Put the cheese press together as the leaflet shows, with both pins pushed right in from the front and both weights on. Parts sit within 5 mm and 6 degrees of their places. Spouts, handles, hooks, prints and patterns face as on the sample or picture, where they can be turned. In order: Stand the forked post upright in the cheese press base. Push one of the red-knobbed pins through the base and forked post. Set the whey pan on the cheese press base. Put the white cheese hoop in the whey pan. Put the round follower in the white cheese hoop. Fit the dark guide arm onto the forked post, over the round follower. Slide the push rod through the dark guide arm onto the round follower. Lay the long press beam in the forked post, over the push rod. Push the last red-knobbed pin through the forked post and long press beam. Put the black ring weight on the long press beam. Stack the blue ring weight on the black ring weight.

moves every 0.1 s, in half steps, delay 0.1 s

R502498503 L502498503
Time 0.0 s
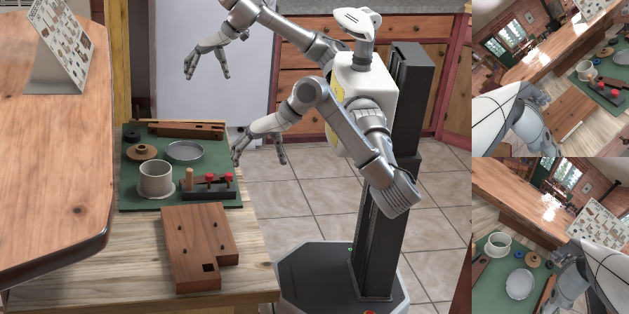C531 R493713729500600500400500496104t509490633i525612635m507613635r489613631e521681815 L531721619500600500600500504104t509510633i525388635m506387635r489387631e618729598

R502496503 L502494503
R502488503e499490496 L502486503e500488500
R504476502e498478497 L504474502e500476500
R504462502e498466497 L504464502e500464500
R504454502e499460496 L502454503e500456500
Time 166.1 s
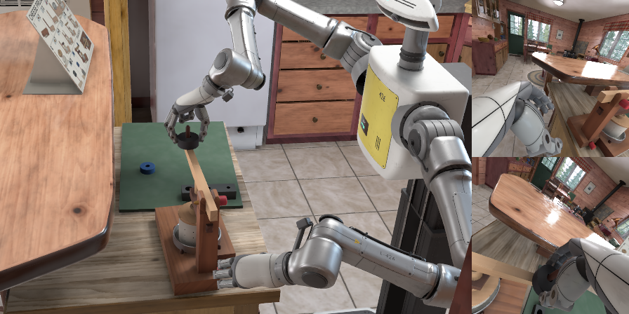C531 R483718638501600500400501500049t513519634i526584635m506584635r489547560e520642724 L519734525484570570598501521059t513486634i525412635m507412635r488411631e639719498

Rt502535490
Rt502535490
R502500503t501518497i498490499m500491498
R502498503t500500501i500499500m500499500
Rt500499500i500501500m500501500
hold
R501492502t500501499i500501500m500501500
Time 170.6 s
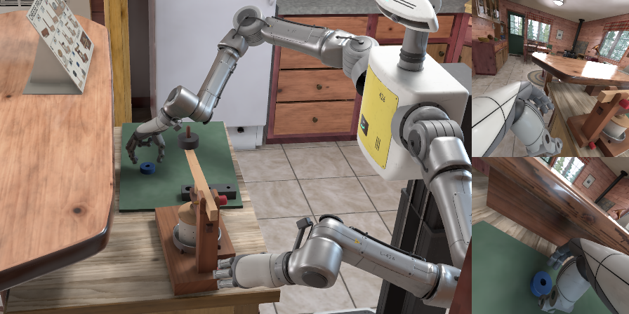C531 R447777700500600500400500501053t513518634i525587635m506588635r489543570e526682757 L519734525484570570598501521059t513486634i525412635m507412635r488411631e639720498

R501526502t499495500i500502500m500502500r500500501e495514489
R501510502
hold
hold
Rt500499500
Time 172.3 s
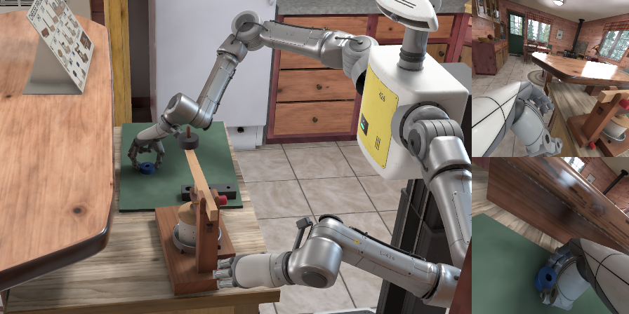C531 R447780700500600500400500501039t514524633i526580635m506579634r489543568e526683756 L518734525484570570598501521059t513486634i525412635m507412635r488411631e639719498

R532460494t503532490r500500497
R543440484t503533490r500501497
R546420471t503533489i497482495r500501497
R543406461t503533489e506442501
R541404455t503533489r500501498e501438492
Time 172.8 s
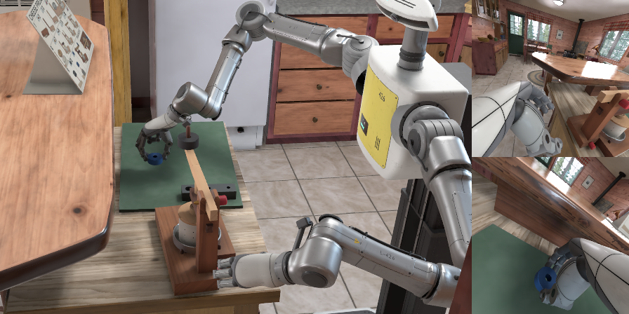C531 R455768697500600500400500501039t514523634i527579636m507578635r489544563e529675760 L519734525484570570598501521059t513486634i525412635m507412635r488411631e639719498

R536404451t503533489e499438486
R534404448t503533489r500501499
R531402448t503533489r500502499
R531402445t503533489
R530406443t503533489
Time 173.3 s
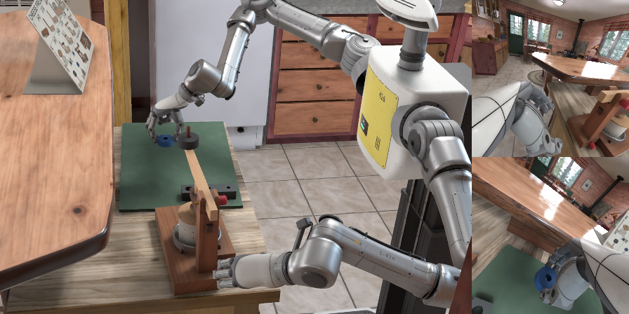C531 R464743684500600500400500501039t514524634i526579635m507578635r489546561e530660758 L518734525484570570598501521059t513486634i525412635m507412635r488411631e639720498

R531406440t503533489e493444463
R531408438t503533489e491442454
R530410433t503533489e491446454
R530414433t503533489e491452450
R531418430t503533489e490452443
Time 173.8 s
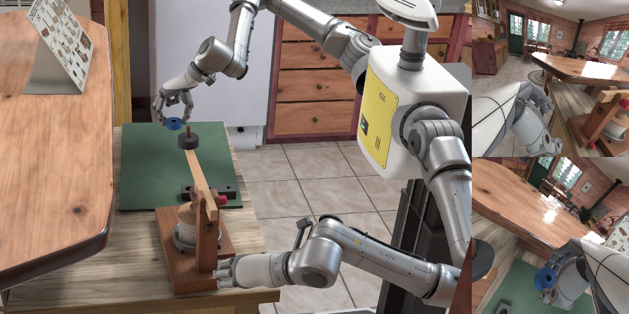C531 R472718666500600500400500501039t514524634i526579635m507578635r489547560e529644747 L519734525484570570598501521059t513486634i525412635m507412635r488411631e639719498

R530422426t503533489e491450437
R530426423t503533489
R530440426t503533489i497481495
R526456431t503533489
R521480445t503533489
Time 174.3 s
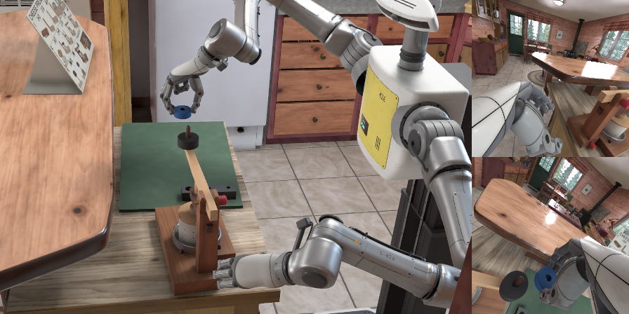C531 R479701648500600500400500501039t514524634i526579635m507578635r489547560e527634735 L519734525484570570598501521059t513486634i525412635m507412635r488411631e639719498

R515498459499500498500t503533489
R510512480t503533489
R505514494t503533489
R504508502t503533489
R502502503t503533489
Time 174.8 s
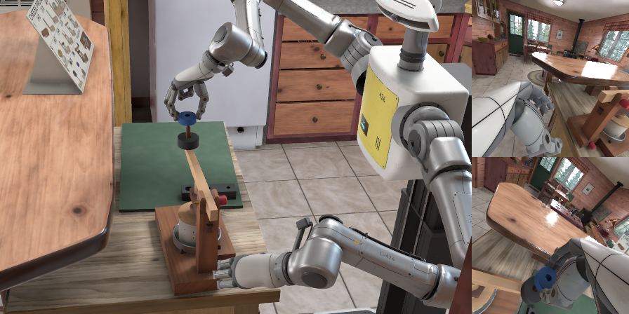C531 R482701638501600500400501501039t514524634i526579635m507578635r489547560e524634726 L518734525484570570598501521059t513486634i525412635m507412635r488411631e639719498

Rt503533489
Rt503533489
Rt503533489
R504500505t503533489
R505504506503500500500t503533489
R505506506t503533489
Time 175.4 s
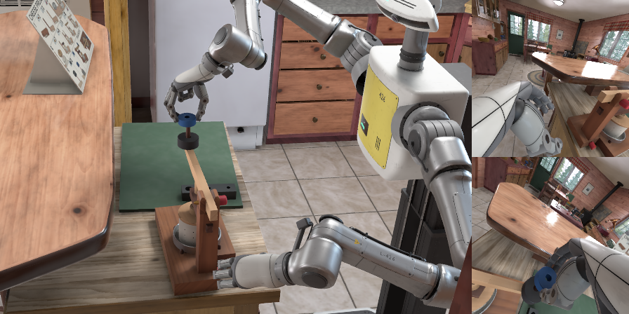C531 R482702638501600500400501501039t514524634i526579635m507578635r489547560e524634726 L519734525484570570598501521059t513486634i525412635m507412635r488411631e639719498

R504506505502500499500t503533489
R504508505t503533489e498500494
R502508503t503533489
R504508502t503533489
R504508502t503533489
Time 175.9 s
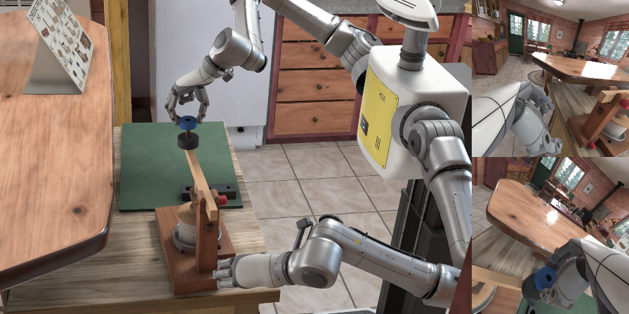C531 R483704639502600501400502501039t514524634i526579635m507578635r489547560e524634725 L519734525484570570598501521059t513486634i525412635m507412635r488411631e639719498

R502508503t503533489
R502508503t503533489
R502508503t503533489
R502506503t503533489
R504506502t503533489
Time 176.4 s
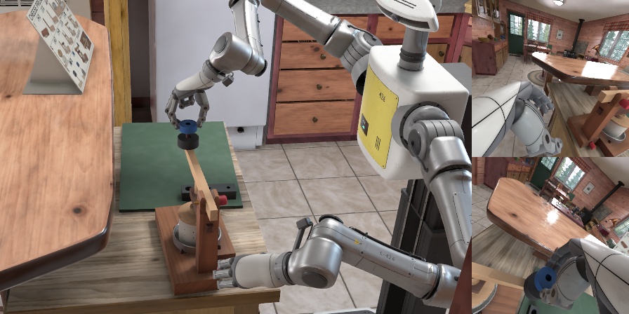C531 R483708639502600501400502501039t514524634i526579635m507578635r489547560e523636725 L519734525484570570598501521059t513486634i525412635m507412635r488411631e639719498

R504508502t503533489
R503508500t503533489
R501508502t503533489
R502508503t503533489
R502508503t503533489
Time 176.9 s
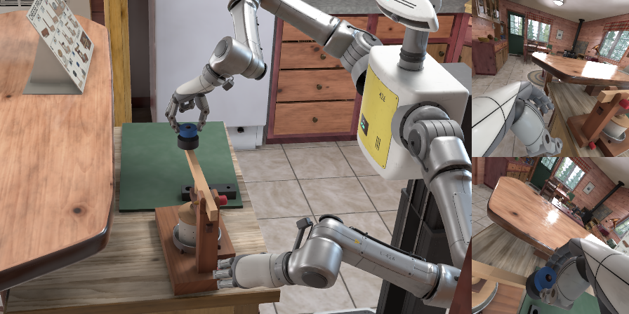C531 R483710638502600501400502501039t514524634i526579635m507578635r489547560e522638725 L519734525484570570598501521059t513486634i525412635m507412635r488411631e639719498

R504504502t503533489
R504502502t503533489
R502502503t503533489
R502502503t503533489
Rt503533489
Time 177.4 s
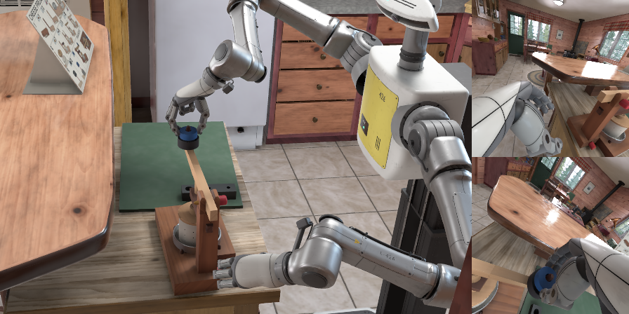C531 R483712638502600501400502501039t514524634i526579635m507578635r489547560e521639725 L519734525484570570598501521059t513486634i525412635m507412635r488411631e639719498

Rt503533489
Rt503533489
Rt503533489
R501498502t503533489
Rt503533489
R502500503t502523494i498486497m500490497
Rt500507499i499496499m500497499
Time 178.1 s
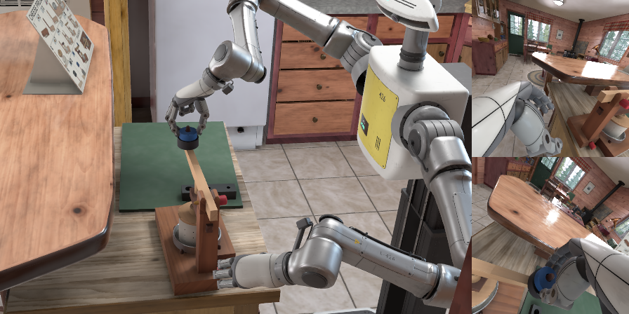C531 R483712638502600501400502501039t514524634i526579635m507578635r489547560e521639724 L519734525484570570598501521059t513486634i525412635m507412635r488411631e639719498

R502498503t500499500i500501500m500501500
hold
Ri500501500m500501500
Rt500500499i500501500m500501500
Rt500498500i500503500m500503500
Rt499492500i500507500m500508500r500498504
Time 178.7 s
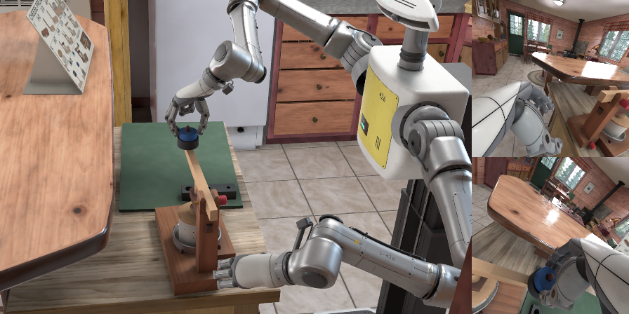C531 R483713638502600501400502501044t514521634i526582635m507581635r489547560e521639725 L519734525484570570598501521059t513486634i525412635m507412635r488411631e639719498

Rt499491500i500507500m500508500r500499505
Rt499494500i500504500m500505500r500499506
Rt500499500m500501500r500499506
Ri500499500r500499505
Rr500498504
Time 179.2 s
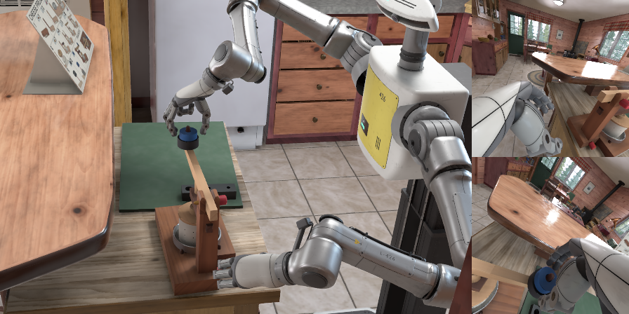C531 R483712638502600501400502501059t513513634i526589635m507588635r489545568e521639725 L519734525484570570598501521059t513486634i525412635m507412635r488411631e639719498

hold
R502496503
R502488503r500500501
R502474503
R505454504
R509434508500496500500e520464507
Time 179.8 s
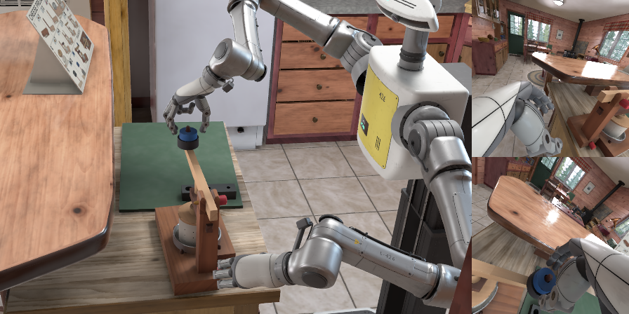C531 R483710638502600501400502501058t513514634i526588635m507588635r489543571e522638725 L519734525484570570598501521059t513486634i525412635m507412635r488411631e639719498

R517416517500492500500e531456522
R527406527500488503500e537456537
R534406532500486503500e540462545
R536408536498486501500e540466545
R535412534500486500500e541470542
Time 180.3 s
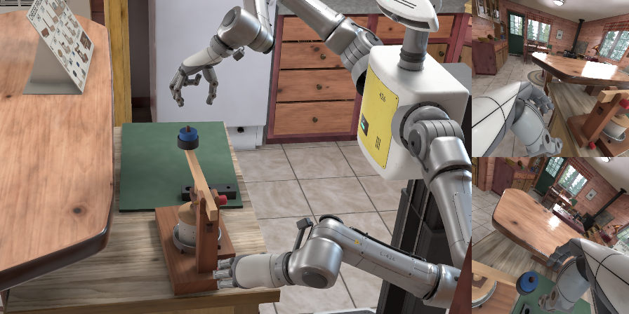C531 R488689643500600501400500493058t513514634i526588635m507588635r489544571e531627733 L519734525484570570598502521059t513486634i525412635m507412635r488411631e639719498

R531418532500488500500e539474536
R527434527500490500500e531480529
R523448521500492500500
R516464515
R510478510
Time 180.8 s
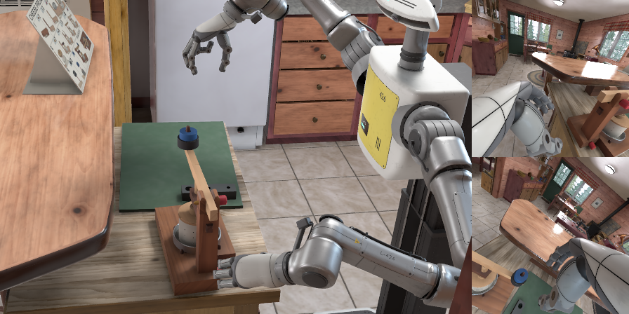C531 R496669650499600500402499483058t513514634i526588635m507588635r489544571e541620744 L519734525484570570598501521059t513486634i525412635m507412635r488411631e639719498

hold
R502496503
hold
hold
hold
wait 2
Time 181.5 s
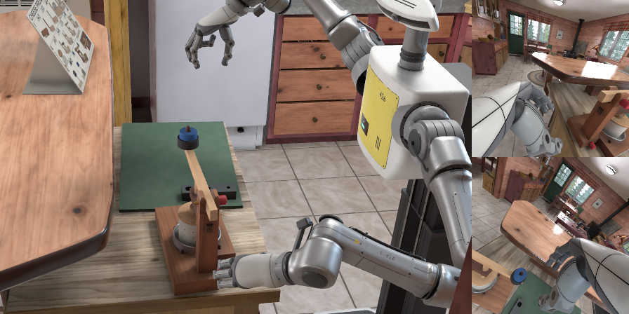C531 R496668651500600500402500483058t513514634i526588635m507588635r489544571e542620744 L519734525484570570598501521059t513486634i525412635m507412635r488411631e639719498

R504500505
hold
hold
R502498503
hold
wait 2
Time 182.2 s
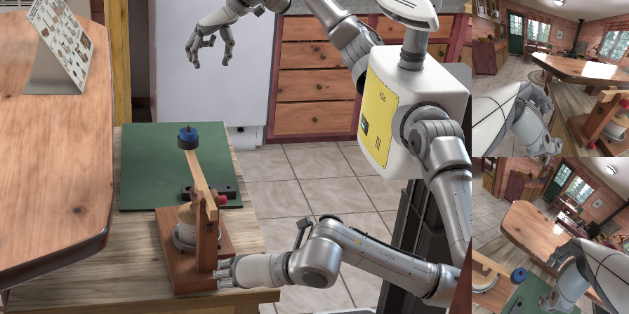C531 R496668651500600500402500483058t513514634i526588635m507588635r489544571e542620744 L519734525484570570598501521059t513486634i525412635m507412635r488411631e639719498

hold
hold
hold
hold
hold
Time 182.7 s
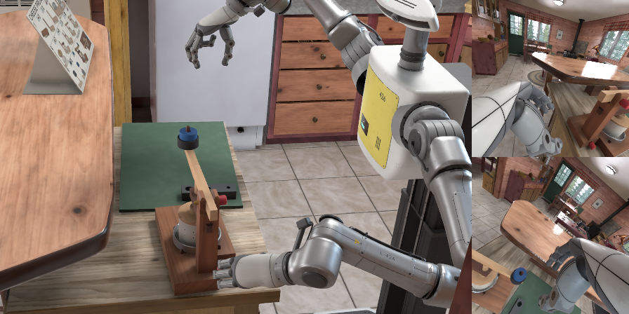C531 R496668651500600500402500483058t513514634i526588635m507588635r489544571e542620744 L519734525484570570598501521059t513486634i525412635m507412635r488411631e639719498

done
